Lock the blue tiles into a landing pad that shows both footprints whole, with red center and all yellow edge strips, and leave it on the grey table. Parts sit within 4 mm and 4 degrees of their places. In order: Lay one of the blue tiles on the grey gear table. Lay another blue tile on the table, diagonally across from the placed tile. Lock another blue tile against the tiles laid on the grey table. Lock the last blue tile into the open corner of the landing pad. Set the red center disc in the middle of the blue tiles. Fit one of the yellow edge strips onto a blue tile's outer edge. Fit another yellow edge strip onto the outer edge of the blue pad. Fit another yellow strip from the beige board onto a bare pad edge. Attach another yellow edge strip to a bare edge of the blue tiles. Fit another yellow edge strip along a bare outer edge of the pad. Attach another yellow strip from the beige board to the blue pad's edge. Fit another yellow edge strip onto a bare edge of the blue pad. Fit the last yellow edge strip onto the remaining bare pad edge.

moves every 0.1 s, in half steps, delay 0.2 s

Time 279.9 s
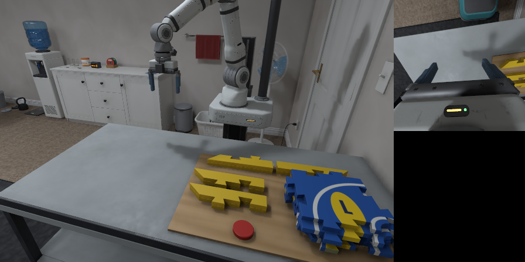C527 R465568479500600499595499469110e532466529

hold
B497500497
B488500489
B477501476
B467501462
R500498504 B458501451
R498500501 B451501439
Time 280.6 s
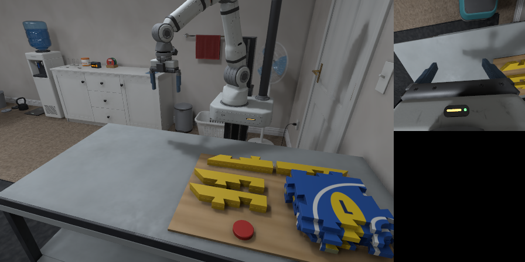C527 R466568487500600499594499466110e533466534

B448502431
R502498504 B449502428
R498502501 B453502427
B459503432
B468503443
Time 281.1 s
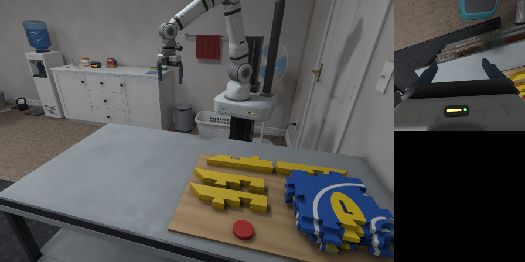C527 R466567525500600499588499453110e540466560

R500500497 B478503455
hold
R501500494
hold
hold
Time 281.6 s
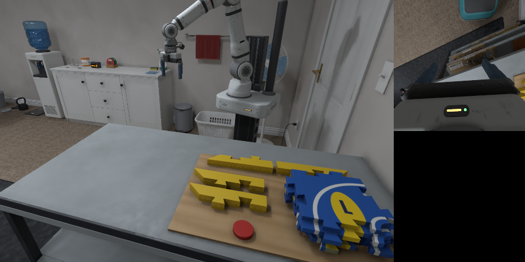C527 R465567549500600499582499443110e543466578

hold
hold
hold
hold
R500500500
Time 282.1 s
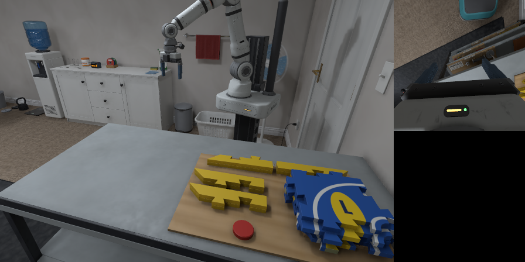C527 R465567549500600499582499442110e543466578

hold
hold
B502500500
B508500500
B517500500
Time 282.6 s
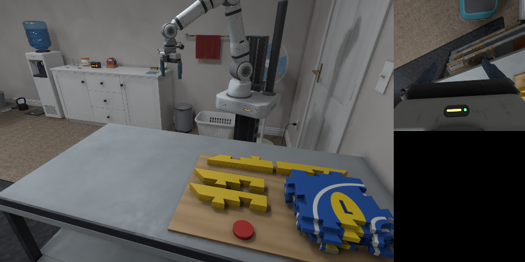C527 R464568549500600499582499442110e543466578

B526500500
B535500499
B542499497
B546499497
B547499497
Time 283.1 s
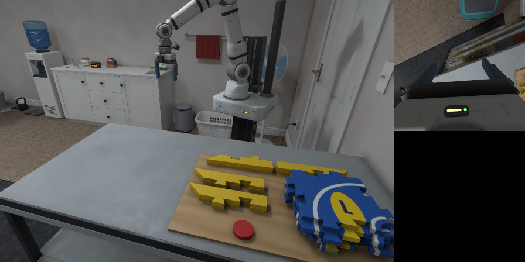C527 R458567537500600499582499443110e537466568

B547499497
B544499497
B537499497
B529499497
B520499497
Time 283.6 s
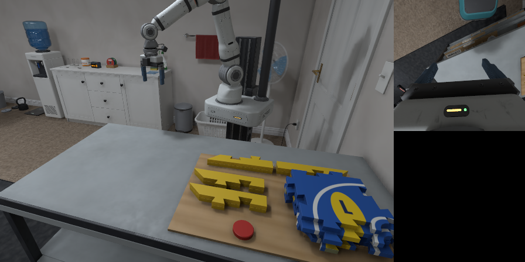C527 R444568518500600499582499443110e523466549

hold
hold
hold
hold
hold
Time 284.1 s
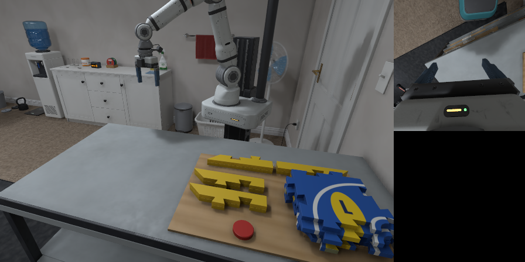C527 R440567513500600499582499443110e518466542

B501500503
B504500515
B508500534
R499500496 B512501556
R502500496 B516501575
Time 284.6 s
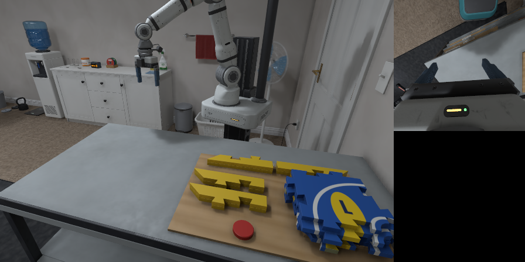C527 R440567511500600499583499444110e518466541

B518502586
B519502590
B517502589
B515504581
B511505563
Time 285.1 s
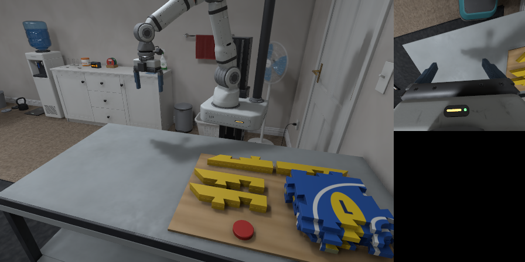C527 R448568482500600499592499461110e518466529

B505505539
hold
R498498505
R499498503
hold
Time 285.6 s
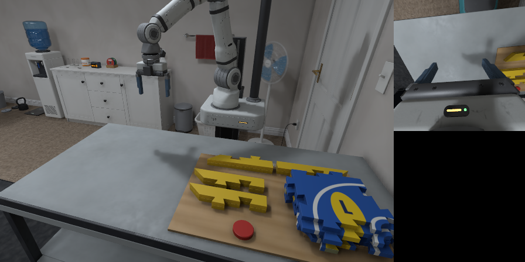C527 R456568467500600499596499473110e520466520

hold
hold
hold
B500500500
B503500500
B507500500
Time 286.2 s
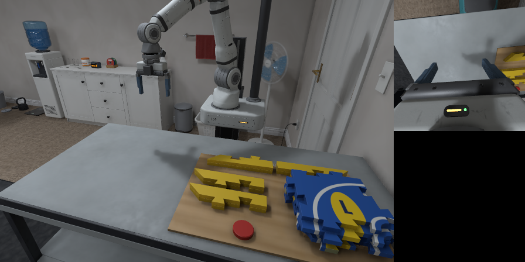C527 R456567467500600499596499473110e520466521

B509500500
hold
hold
hold
hold
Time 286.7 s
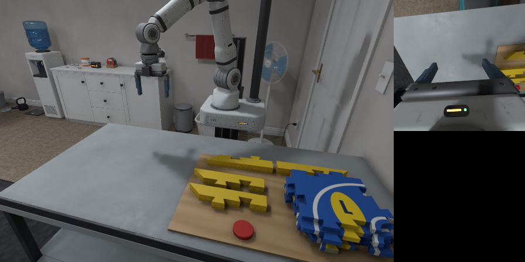C527 R455568464500600499596499473110e519466518

hold
hold
hold
R510502492500504500482 B500500500
R523506481500508500500
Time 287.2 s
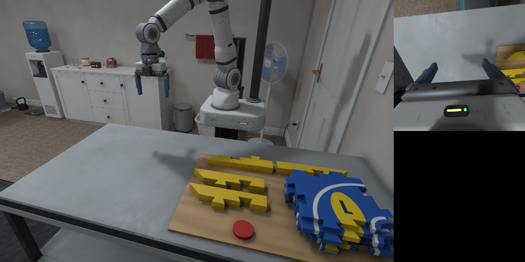C527 R455567464500600499596499473110e519466518

R546510463500512500500
R565516447500518500500
R583520432500526500500
R595524423500530500500
R602524418498530501500
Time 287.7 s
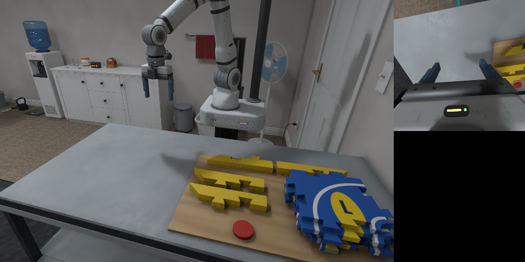C527 R464569457500600499594500465092e522466516

R603526416497530499500
R603524416497532499500
R603524416499532498500
R603524416499530498500
R603524416497530499500
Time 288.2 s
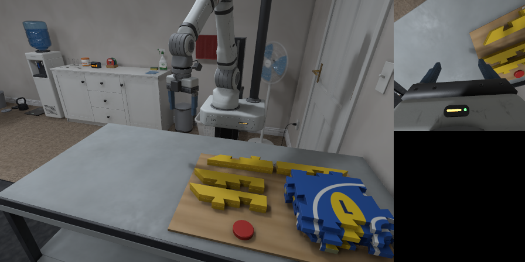C527 R490576437500600499580500441092e526467508

R603524416497532499500
R603524416499532498500
R602526414499532498500
R602526414498532501500
R603524416498530501500
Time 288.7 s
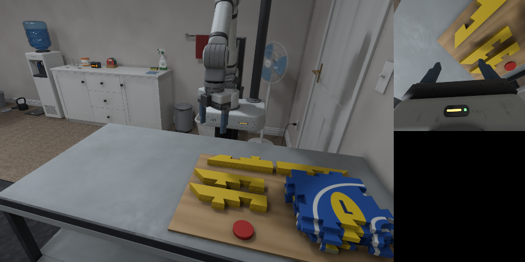C527 R517582416500600500561500421092e532472493

R603524416497530499500
R600524415499532498500
R602524414499532498500
R603524416497532499500
R599526417497530499500
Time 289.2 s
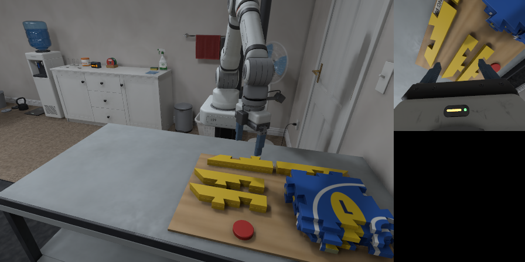C527 R544589394500600500536500407092e542482475

R589526425497526499500
R575526437499522498500
R550524457500516500500
R526522477498508501500
R509512490497504499500
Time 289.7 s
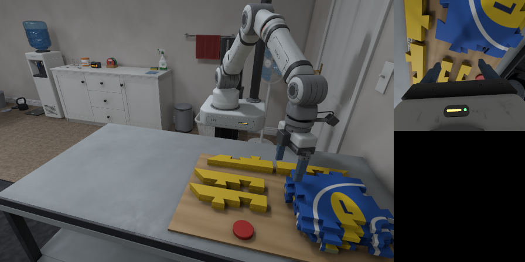C527 R568596375500600500512500401092e553498459

hold
hold
hold
hold
R500510504
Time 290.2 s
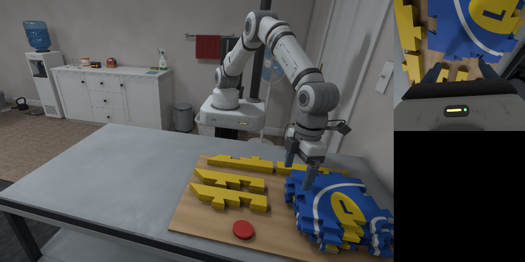C527 R572599372501600499507499400092e555502457

R500522506
R502540510
R502548510
R500544506
R501530502500500500460
R501514502500500500460
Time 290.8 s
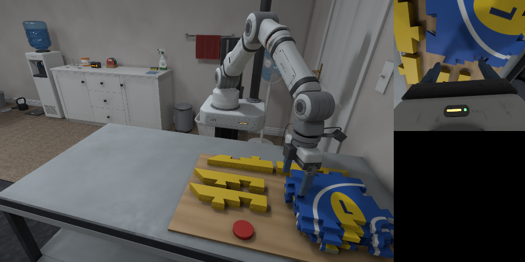C527 R572606374501600499507499400092e556503456

R503506501500500500460
hold
R502500499500500500460
R502500499500500500490
R500500500500500500490
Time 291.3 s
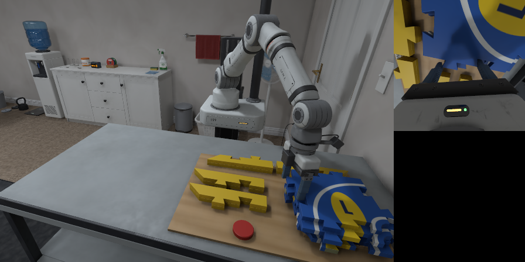C527 R572610374500600499507499400083e556505454

R500500500500500500490
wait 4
R501488502
R503470501
R509438501500500500500
R513412501
R524396502
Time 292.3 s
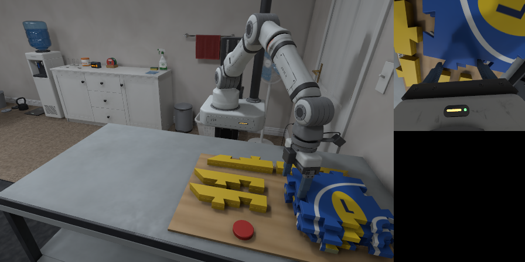C527 R572607374500600500507500400083e556504455

R533392502
R546394502
R555398505497502499500
R566408505
R574414504
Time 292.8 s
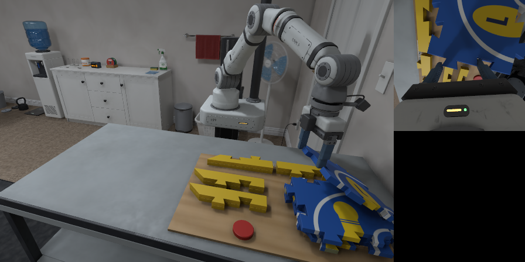C527 R581581375500600500508500400083e558497461

R582424503
R588432505
R583442505
R566452505
R531460503497496497500
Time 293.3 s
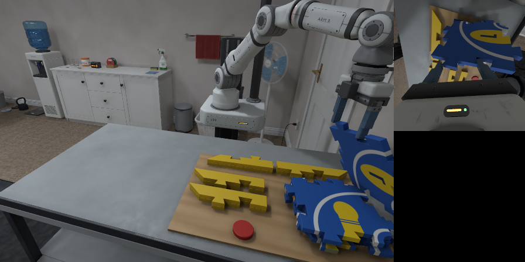C527 R601561376499600500507500400083e567497463

R495468504497490499500
R455478506499478498500
R426488509499466498500
R402494512497454499500
R387494517498446501500
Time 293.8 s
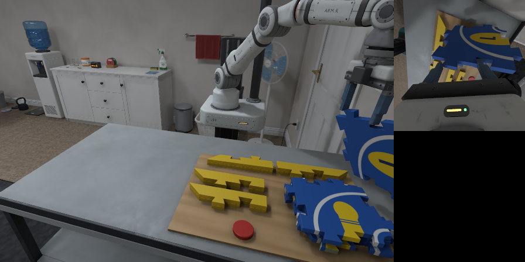C527 R602554377500600500519500402083e569498464

R380496518500442500500
R380496516500440500500
R380496516499440498500
R380496518497442499500
R380496518499442498500
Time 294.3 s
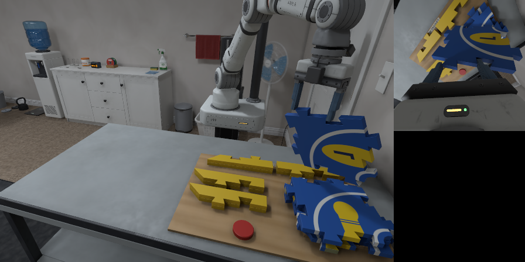C527 R572554381500600500564500423083e555486472

R380496516500442500500
R380496516500442500500
R380496518499442498500
R380496518501440497500
R380496516501440497500
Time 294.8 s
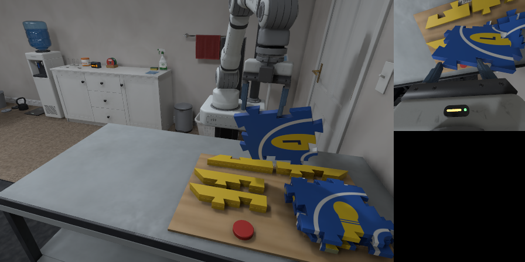C527 R541554385499600499594500466083e542480477

R382498515500442500500
R382496517500442500500
R383496519501442497500
R380496518501442497500
R380498516502442499500
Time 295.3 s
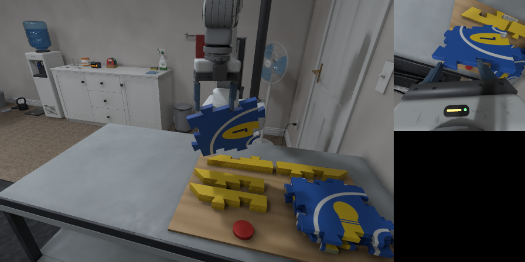C527 R509554389499600499598501520083e530479480

R380496518502440499500
R382498517502440499500
R382496517502442499500
R382498517505442502500
R380496518507442508500
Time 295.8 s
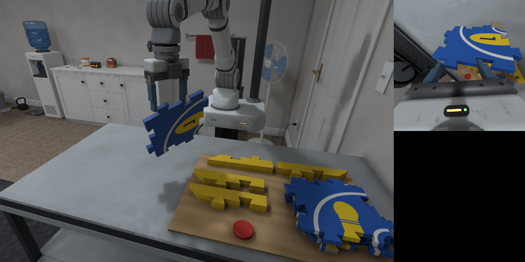C527 R478554393500600499574501567083e517483479

R380498516509442512500
R380496518509442512500
R382498517507442512500
R384502516506444515500
R402514512504452516500
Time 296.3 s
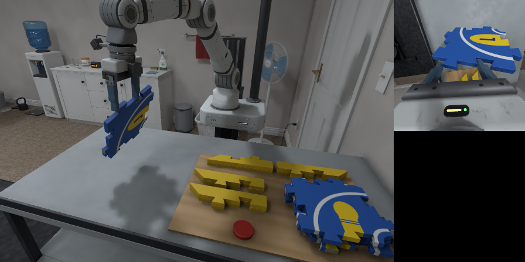C527 R446554397491600501529501596083e503491475

R421532507504464516500
R451558500503478514500
R474576495501490515500
R502574493502496510500
R521556494
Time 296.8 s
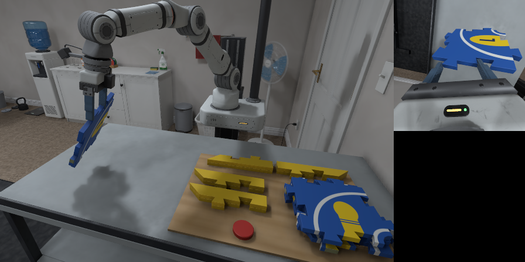C527 R425564398479598497496502600083e494498474

R550536496
R574524502
R592522506502500499500
R596528506502500495500
R596540504502500489500
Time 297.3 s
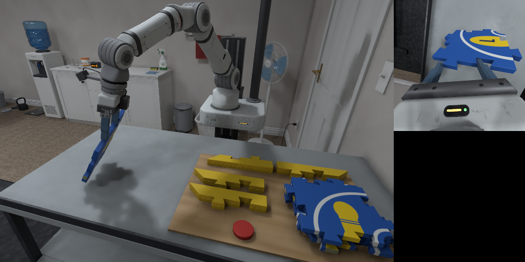C527 R436576397476597497495502600083e498495474

R596550504503500486500
R595566507504500481500
R589574504502500478500
R581580504503500475500
R572584505504498477500
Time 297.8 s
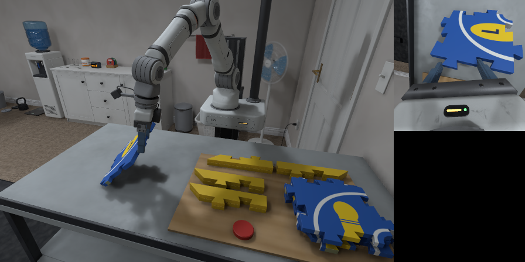C527 R460590399487599497495502600084e507490474

R563592504504498483500
R553594503
R544592503
R532584501
R518562502
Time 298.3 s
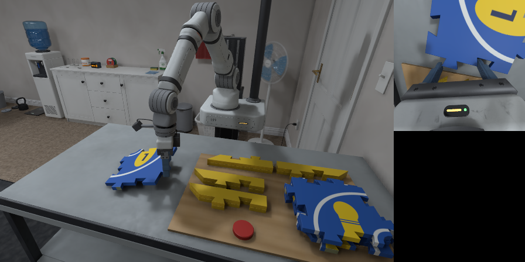C527 R477613399500600498495502600083e508496468

R509538501
R503516501
R501504502
hold
hold
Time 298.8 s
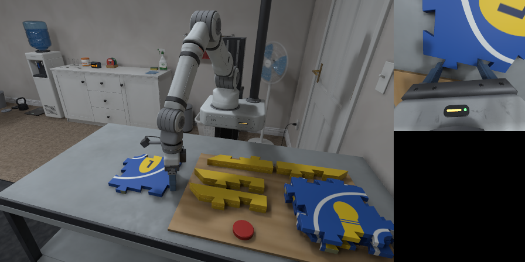C527 R480626399500600499495501600083e508502462

hold
R498500501
R496502501
hold
R498504501500498500510
R500504500500498500509
hold
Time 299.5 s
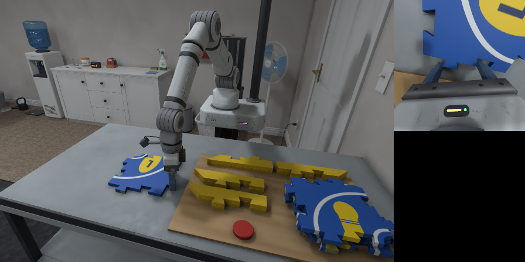C527 R480626400500600499495501600083e507502462

hold
R500498500
R500486500
R500470500
R501446502499500498500
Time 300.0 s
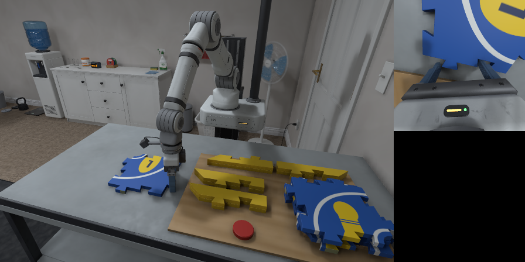C527 R480626400500600500494500600092e507503462

R503426501501502497500
R509414496500504494500
R523416487501508491500
R547438471500518489500
R573464455499530487500
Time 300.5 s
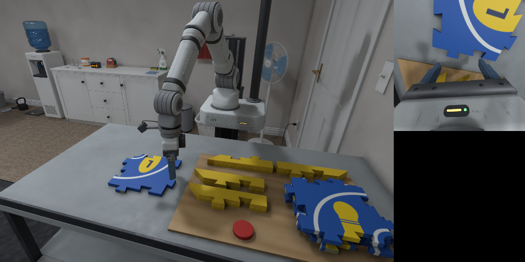C527 R481609399503600499496501600092e510495467

R596486438499540485500
R610496430498546484500
R616500424495548482500
R616498424494548483500
R616498424492548484500
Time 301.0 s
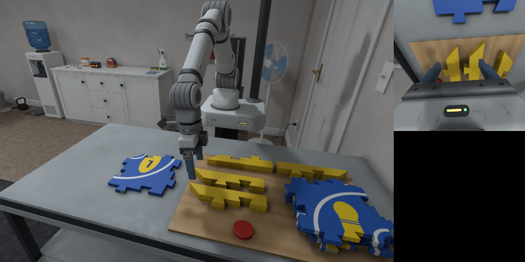C527 R504602385515599495527500596092e517495465

R616498422490550485500
R616498422489550487500
R613498420489550489500
R613498420490548491500
R611500421491548493500
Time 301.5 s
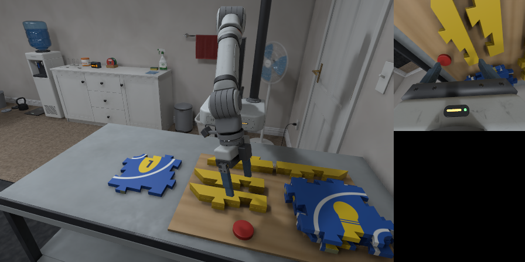C527 R534602365522595480566500575092e529499458

R611498421494550496500
R610498424495550498500
R610498424497550499500
R606498425498548501500
R596502431498544501500
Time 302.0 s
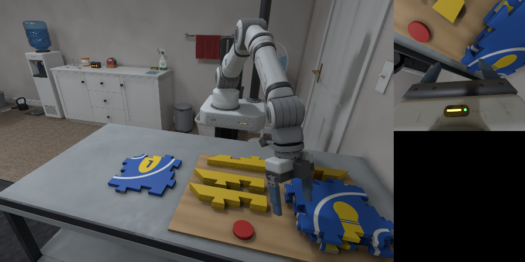C527 R563602345514593467592500540092e546508451

R579508444497538499500
R552512463497526499500
R531514480497516499500
R512508491
R503502497500502500500
